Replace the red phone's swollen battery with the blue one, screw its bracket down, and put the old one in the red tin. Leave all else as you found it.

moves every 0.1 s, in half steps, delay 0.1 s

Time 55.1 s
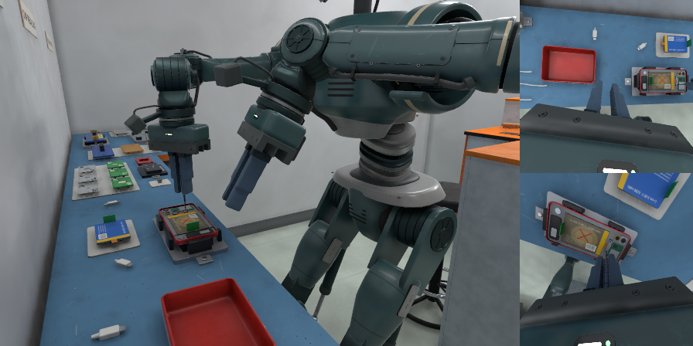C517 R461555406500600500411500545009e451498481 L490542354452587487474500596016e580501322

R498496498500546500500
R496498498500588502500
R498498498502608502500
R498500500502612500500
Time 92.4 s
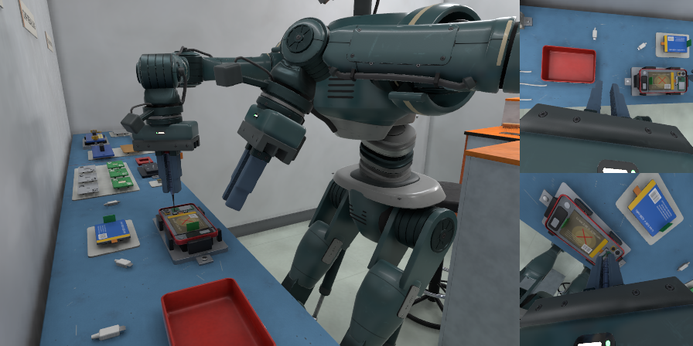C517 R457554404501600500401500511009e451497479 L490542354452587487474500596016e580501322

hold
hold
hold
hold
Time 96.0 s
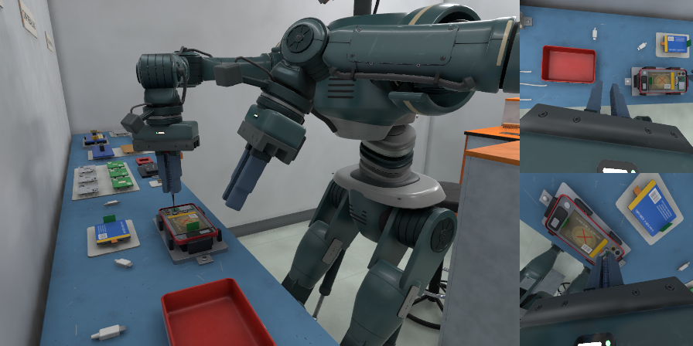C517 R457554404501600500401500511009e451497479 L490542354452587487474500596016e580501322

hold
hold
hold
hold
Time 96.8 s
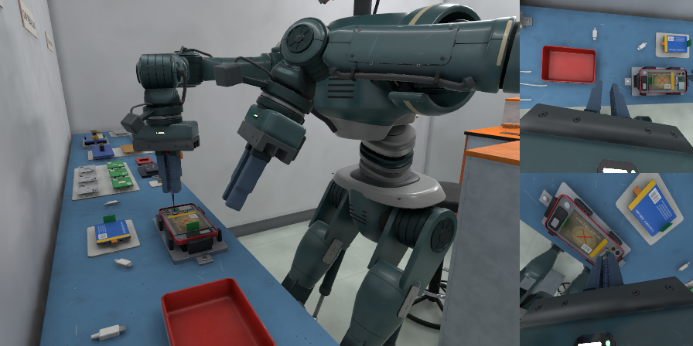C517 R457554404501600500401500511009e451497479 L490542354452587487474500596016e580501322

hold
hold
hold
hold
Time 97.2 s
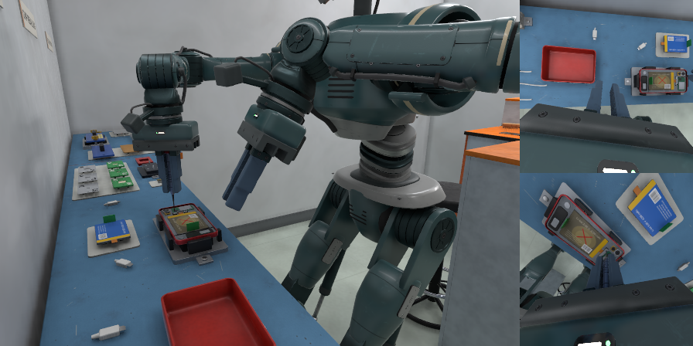C517 R457554404501600500401500511009e451497479 L490542354452587487474500596016e580501322

hold
hold
hold
hold
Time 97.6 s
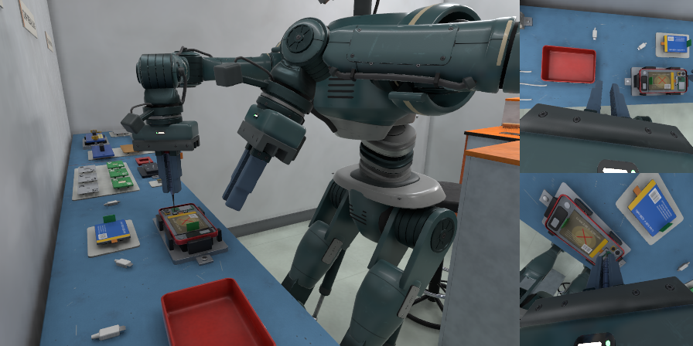C517 R457554404501600500401500511009e451497479 L490542354452587487474500596016e580501322

hold
hold
hold
hold
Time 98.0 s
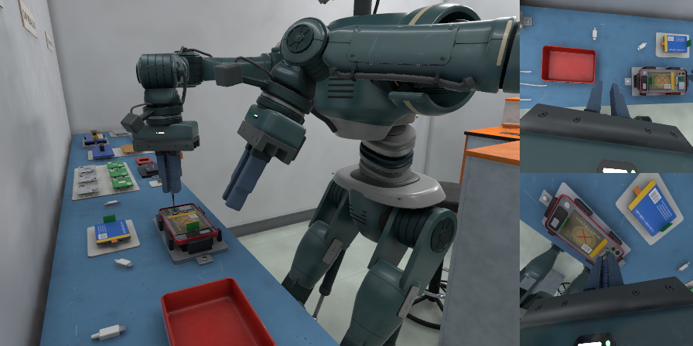C517 R457554404501600500401500511009e451497479 L490542354452587487474500596016e580501322

hold
hold
hold
hold
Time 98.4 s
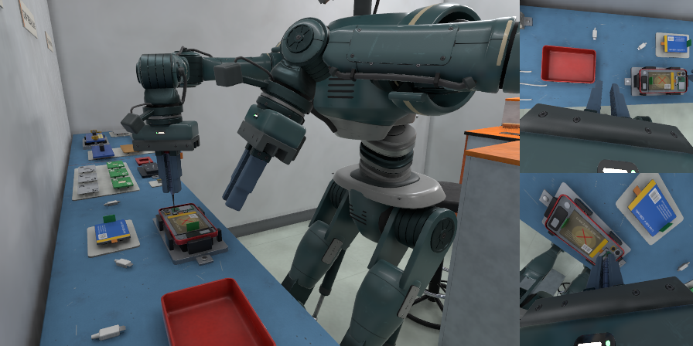C517 R457554404501600500401500511009e451497479 L490542354452587487474500596016e580501322

hold
hold
hold
hold
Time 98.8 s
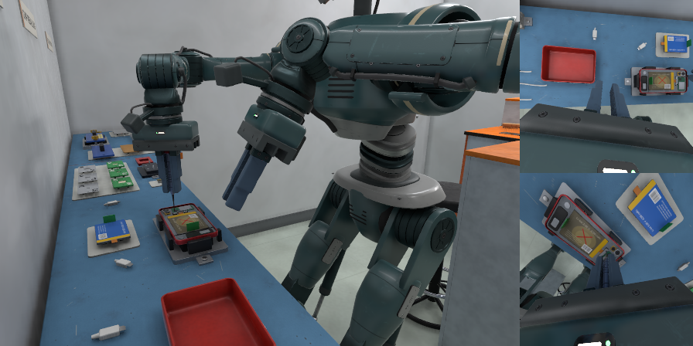C517 R457554404501600500401500511009e451497479 L490542354452587487474500596016e580501322

hold
hold
hold
hold
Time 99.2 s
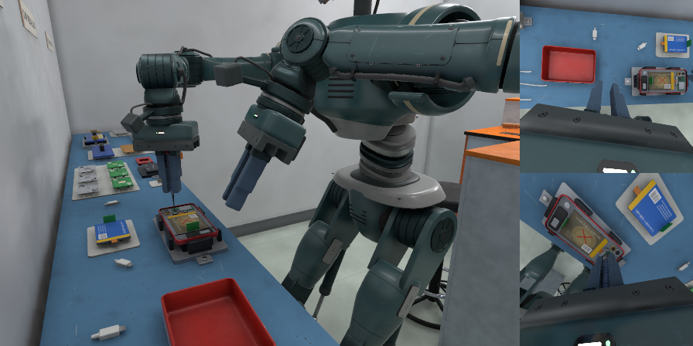C517 R457554404501600500401500511009e451497479 L490542354452587487474500596016e580501322

hold
hold
hold
hold
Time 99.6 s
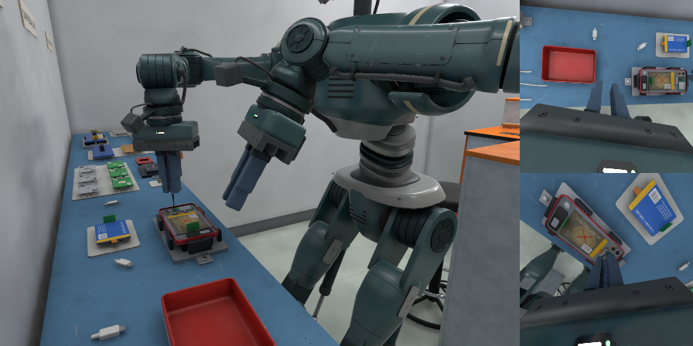C517 R457554404501600500401500511009e451497479 L490542354452587487474500596016e580501322

hold
hold
hold
hold
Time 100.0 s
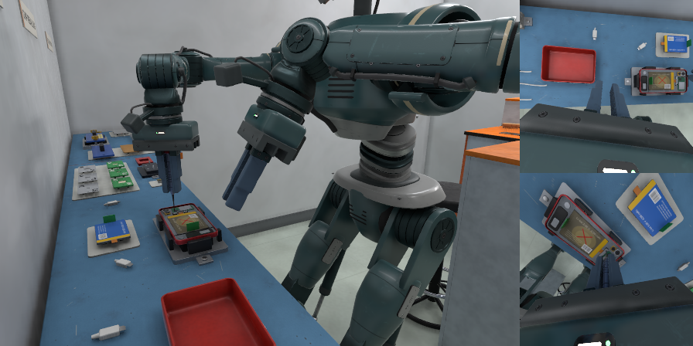C517 R457554404501600500401500511009e451497479 L490542354452587487474500596016e580501322

hold
hold
hold
hold
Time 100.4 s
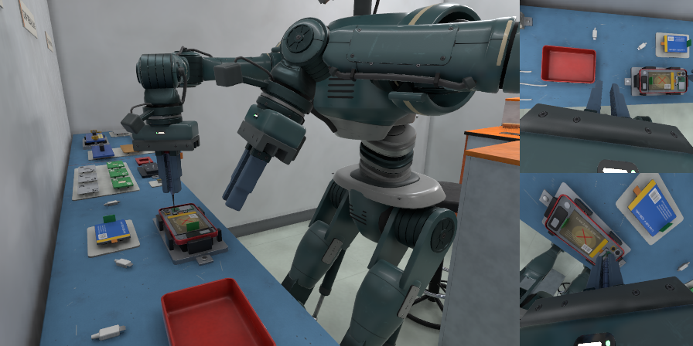C517 R457554404501600500401500511009e451497479 L490542354452587487474500596016e580501322

hold
hold
hold
hold
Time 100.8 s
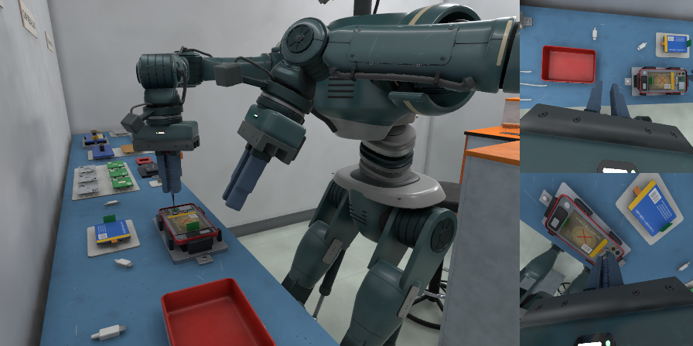C517 R457554404501600500401500511009e451497479 L490542354452587487474500596016e580501322

hold
hold
R500500500498500502500
R500502500
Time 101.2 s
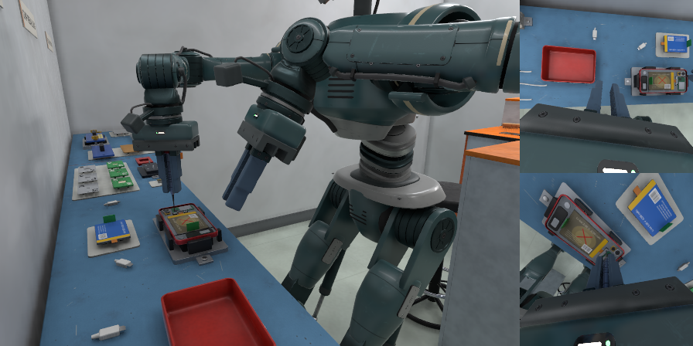C517 R457554404501600500401500511009e451497479 L490542354452587487474500596016e580501322

R500504500
R500504500
R500504500
hold
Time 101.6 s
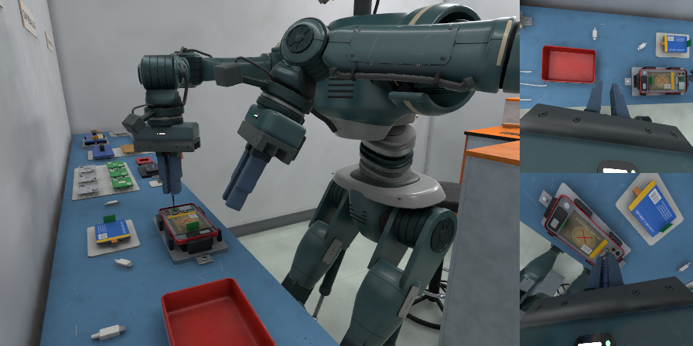C517 R457555403500600499401500511009e451498479 L490542354452587487474500596016e580501322

hold
hold
hold
hold
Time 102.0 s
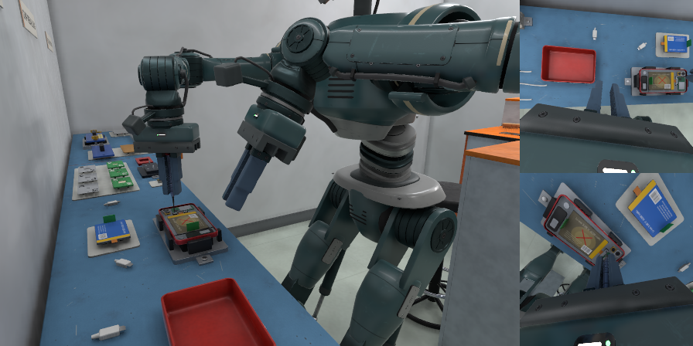C517 R457555403500600499401500511009e451498479 L490542354452587487474500596016e580501322

hold
hold
hold
hold
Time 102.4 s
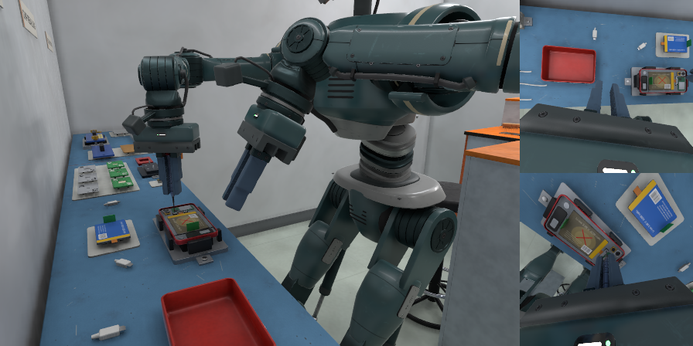C517 R457555404500600499401500511009e451498479 L490542354452587487474500596016e580501322

hold
hold
hold
hold
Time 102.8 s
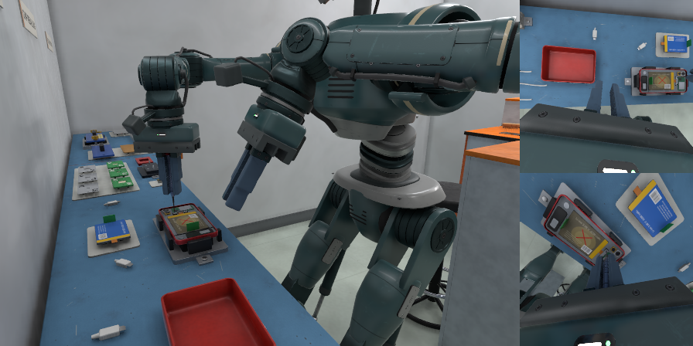C517 R457555404500600499401500511009e451498479 L490542354452587487474500596016e580501322

hold
hold
hold
hold
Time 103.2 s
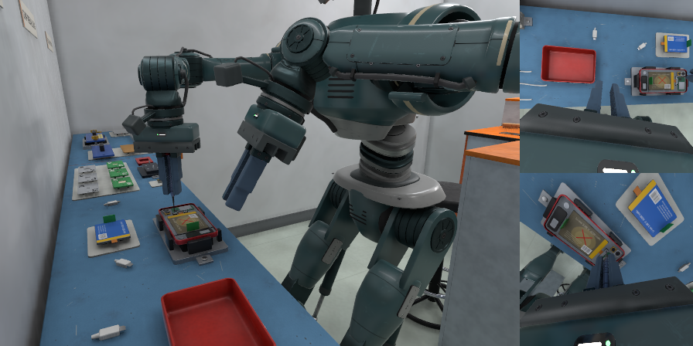C517 R457555404500600499401500511009e451498479 L490542354452587487474500596016e580501322

R500498500502500500500
hold
hold
hold
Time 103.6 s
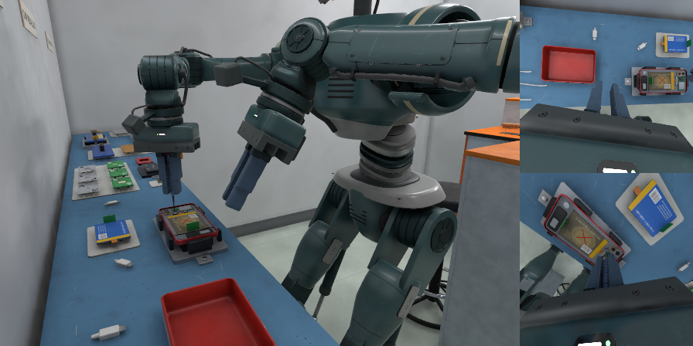C517 R457555404500600500401500511009e451498478 L490542354452587487474500596016e580501322

R500502500
hold
hold
hold
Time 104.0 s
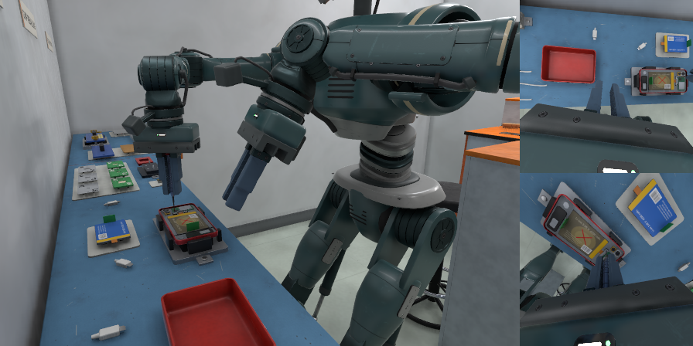C517 R457555404500600500401500511009e451498478 L490542354452587487474500596016e580501322

hold
hold
hold
hold
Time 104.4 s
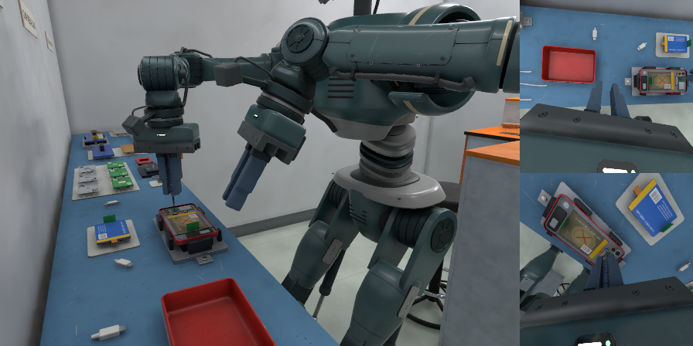C517 R457555404500600500401500511009e451498478 L490542354452587487474500596016e580501322

hold
hold
hold
hold
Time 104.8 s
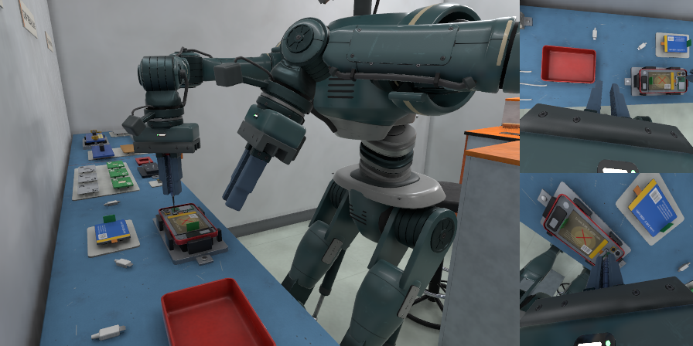C517 R457555404500600500401500511009e451498478 L490542354452587487474500596016e580501322

hold
hold
hold
hold
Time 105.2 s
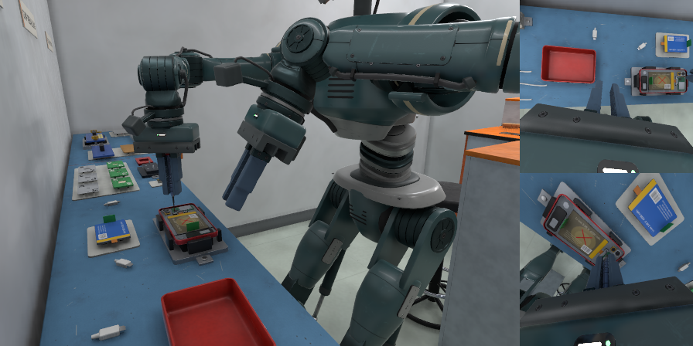C517 R457555404500600500401500511009e451498478 L490542354452587487474500596016e580501322

hold
hold
R500502500
hold
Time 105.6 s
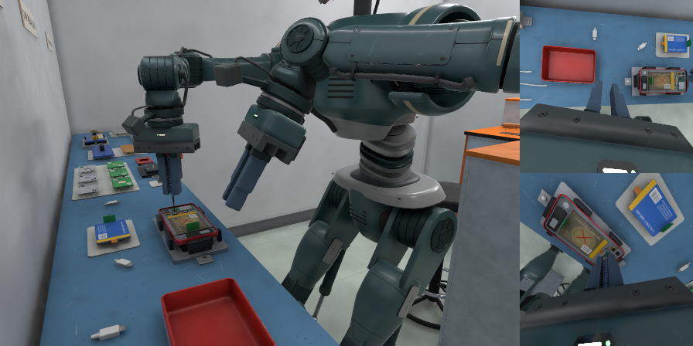C517 R457555404500600500401500511009e451498478 L490542354452587487474500596016e580501322

hold
hold
hold
hold
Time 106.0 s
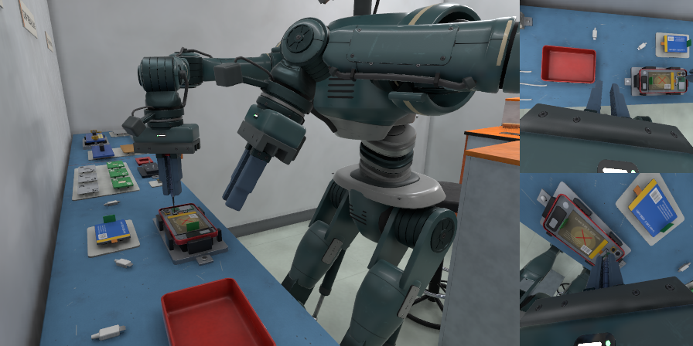C517 R457556404500600500401500511009e451498478 L490542354452587487474500596016e580501322

hold
R500502500
hold
hold
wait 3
